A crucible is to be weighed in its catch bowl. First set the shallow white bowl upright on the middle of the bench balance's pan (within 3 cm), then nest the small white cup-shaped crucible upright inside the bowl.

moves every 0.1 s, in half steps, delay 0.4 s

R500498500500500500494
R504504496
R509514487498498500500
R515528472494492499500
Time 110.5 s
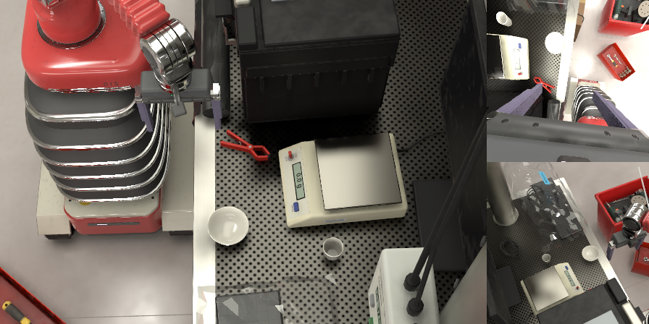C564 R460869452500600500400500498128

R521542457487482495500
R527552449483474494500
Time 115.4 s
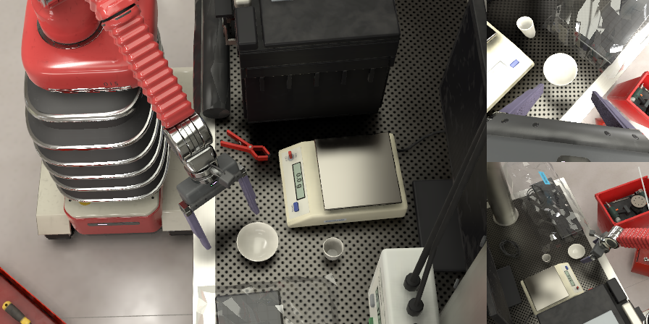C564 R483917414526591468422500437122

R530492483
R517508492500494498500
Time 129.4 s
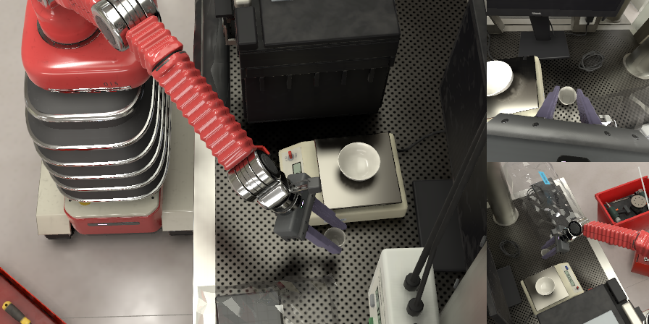C564 R540904402561578484475500403043

R521442566
R527446584
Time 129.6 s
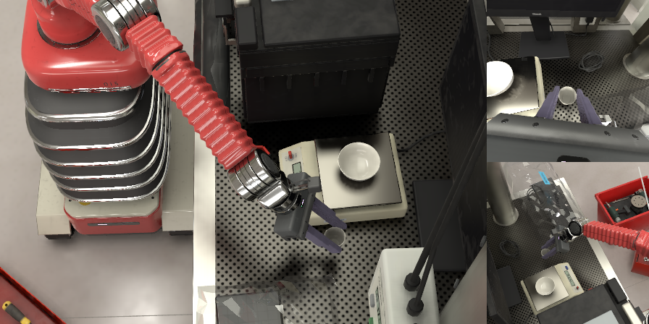C564 R540903402561578484475500403043

R533450597500500500500
R531458597
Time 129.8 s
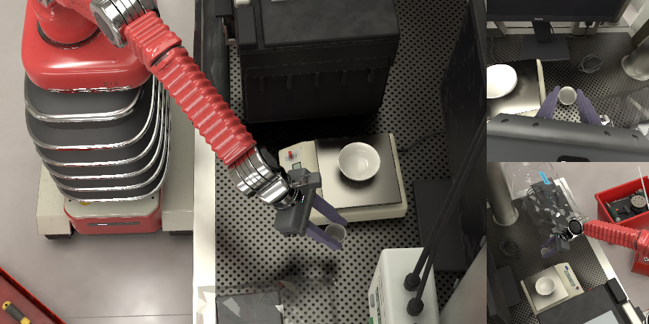C564 R540899403561578484475500403043

R531470597
R530480591
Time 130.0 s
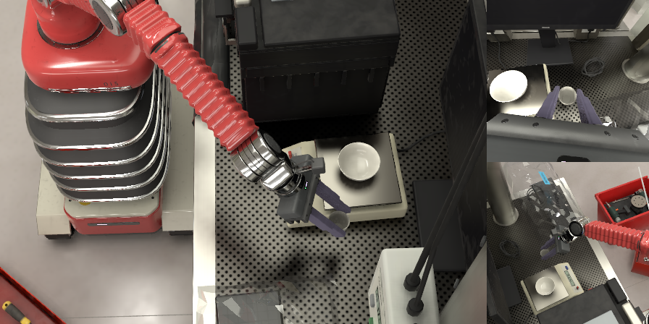C564 R542894409561578484474500403043

R527496580
R521512566
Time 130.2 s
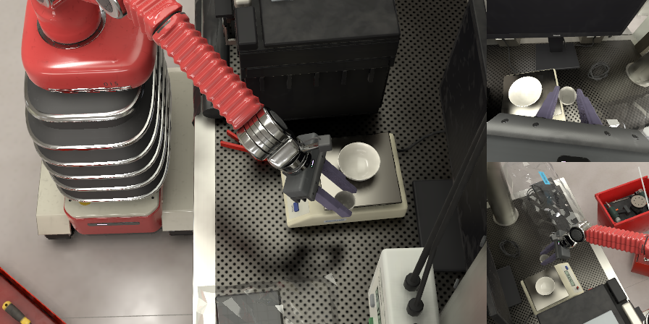C564 R546889419561578484474500403043

R518532550
R512544537
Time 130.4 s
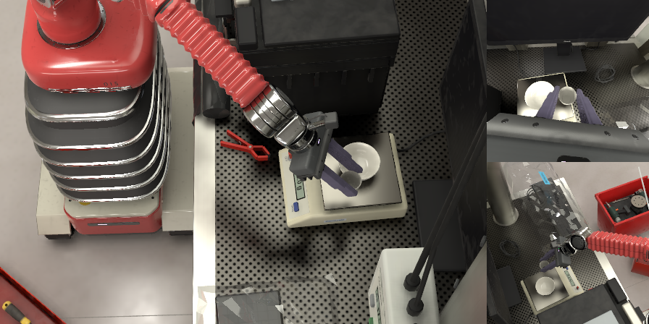C564 R549885428561578483474500403043

R508550521
R503546510500500498500
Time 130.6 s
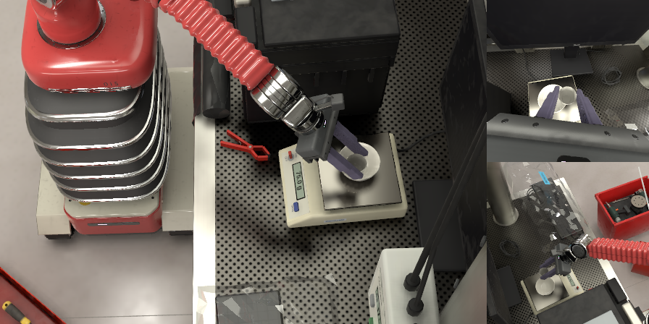C564 R552885437561578483474500403043

R500534502
R498522500
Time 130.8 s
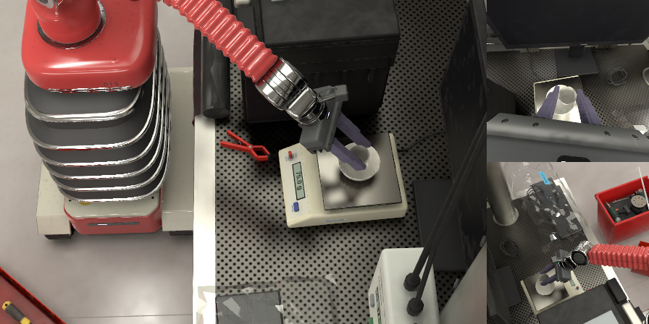C564 R554887442561578484474500403043

R500508500
hold
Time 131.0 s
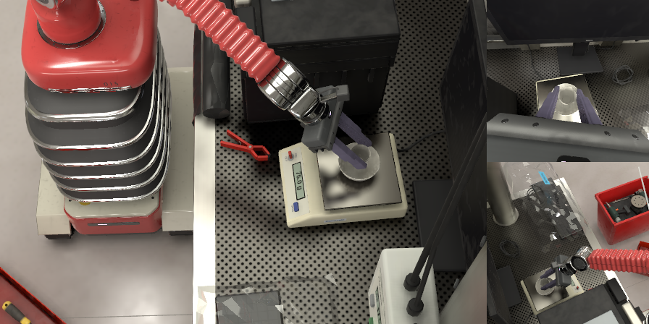C564 R555893445561578484474500403043

hold
R500502502500500500510
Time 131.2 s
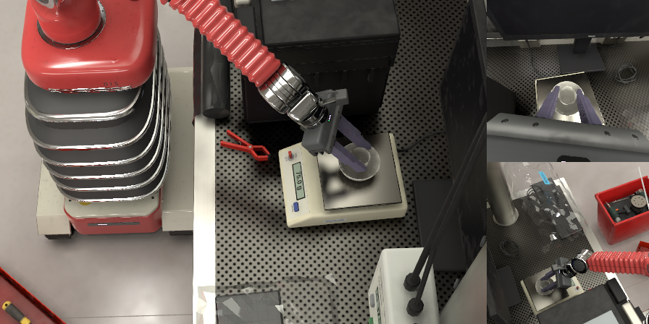C564 R555897445561577484474500403043

R500502500500500500506
hold
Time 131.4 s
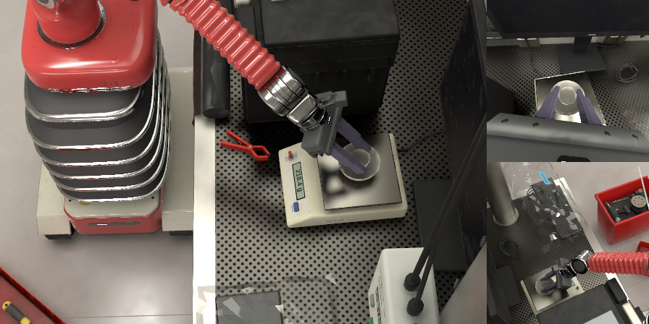C564 R555898445562577484474500403043

hold
hold
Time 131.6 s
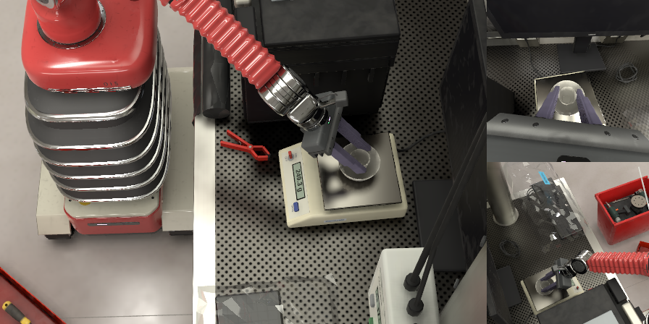C564 R555898445561577484474500403043

hold
R500488502
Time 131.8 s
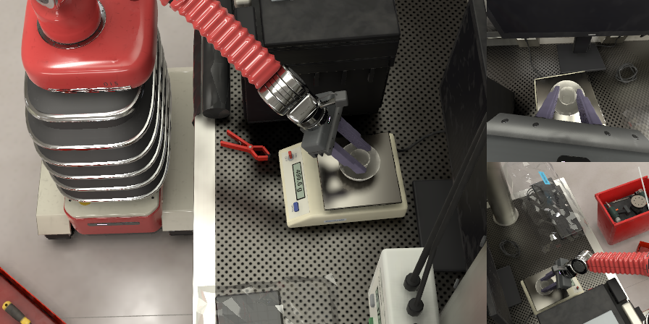C564 R555898445561577483474500403043

R500476502
R498454502
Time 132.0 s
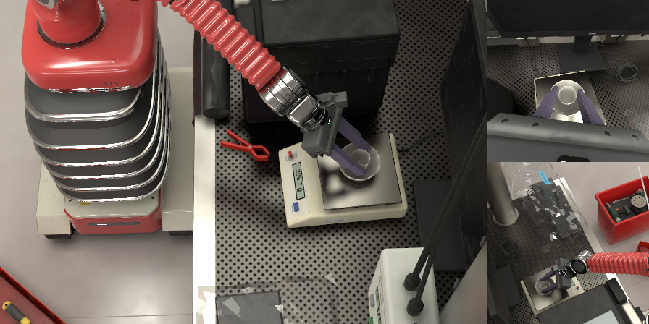C564 R555899445561577484474500403049

R498436502
R494420505
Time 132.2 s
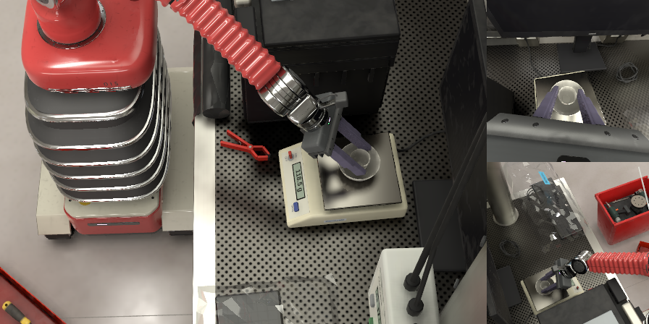C564 R555899445561577484474500403049

R487416509
R475418515
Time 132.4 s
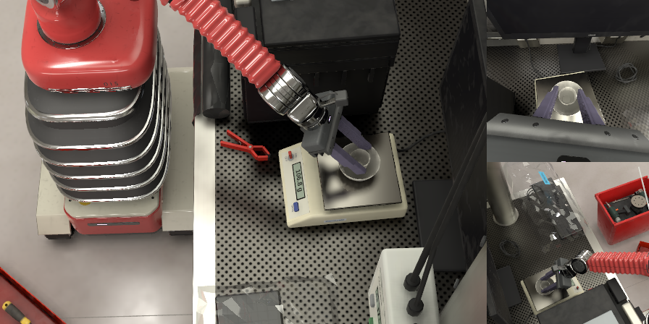C564 R555897445561577484474500403049

R466422522
R466436522
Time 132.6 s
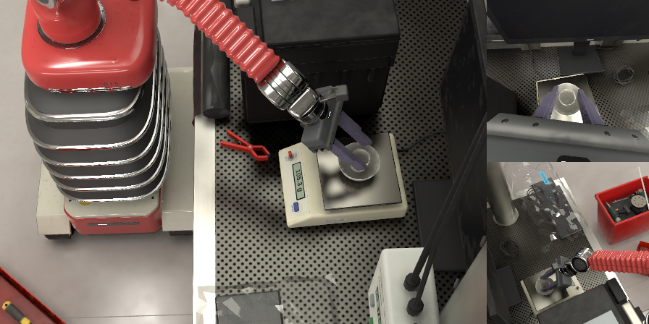C564 R555891445561577484474500403049

R472452519
R483474512
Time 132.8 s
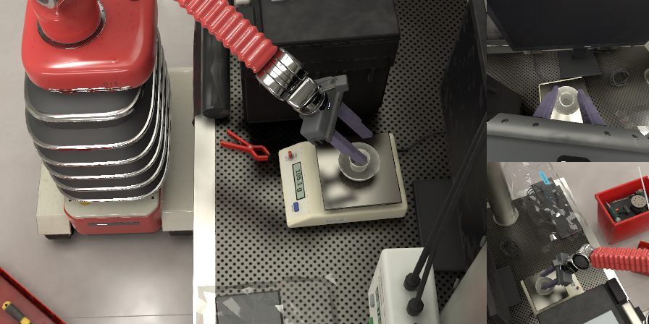C564 R554883446561577484474500403049

R492484505
hold
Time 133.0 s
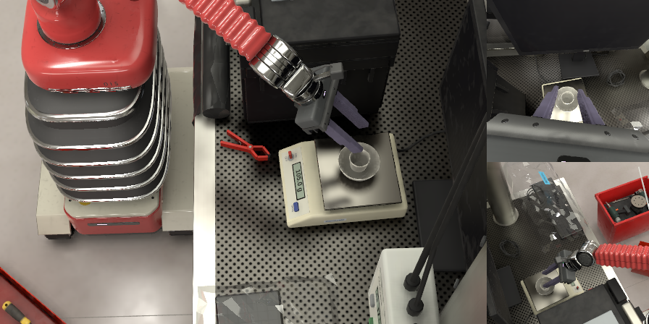C564 R551875448561577483474500403049

R500498500
hold
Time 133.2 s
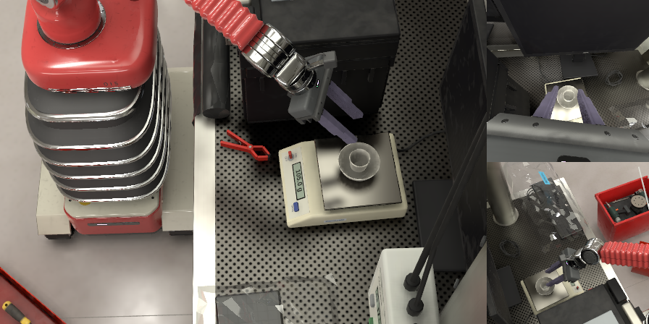C564 R548870450561577483474500403049

hold
hold
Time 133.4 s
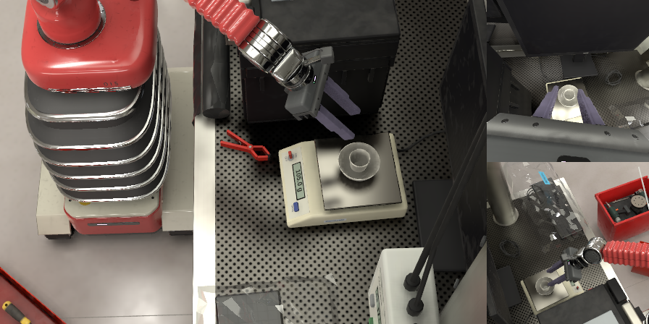C564 R547868450561577484474500403049

hold
hold
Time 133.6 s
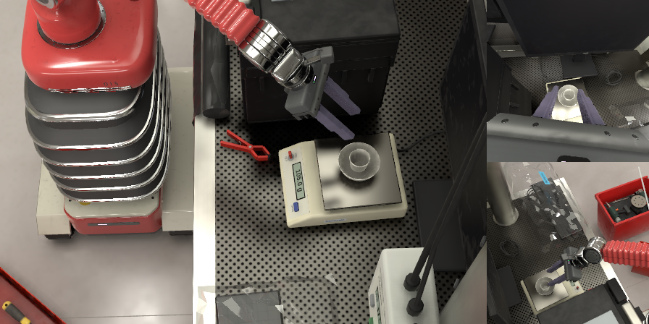C564 R547868450561577484474500403049

hold
hold
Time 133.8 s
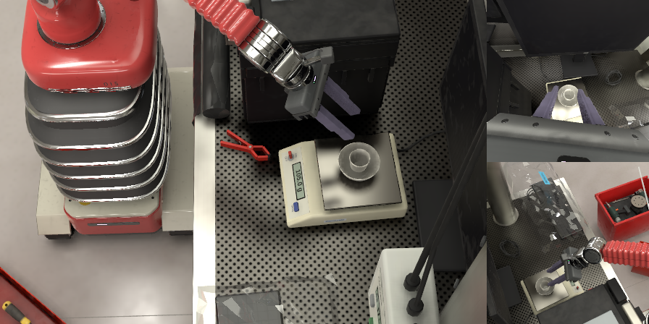C564 R547869450561577484474500403049

hold
hold
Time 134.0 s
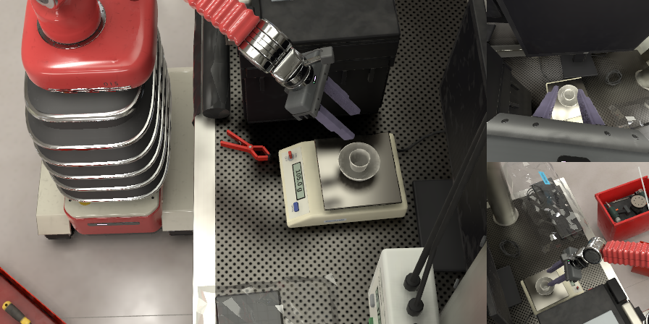C564 R547869450561577484474500403049

hold
hold
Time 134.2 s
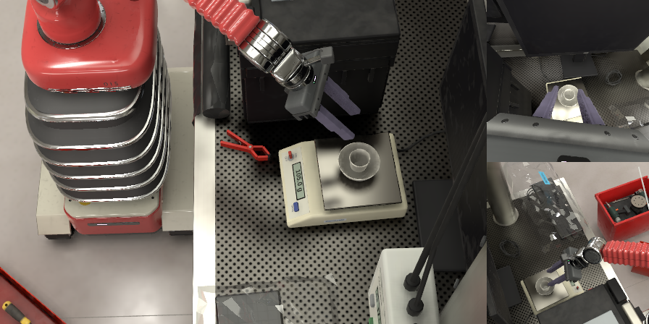C564 R547869450561577484474500403049

hold
hold
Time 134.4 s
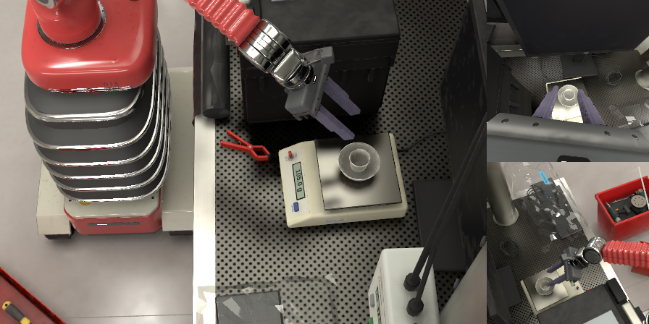C564 R547869450561577484474500403049

done
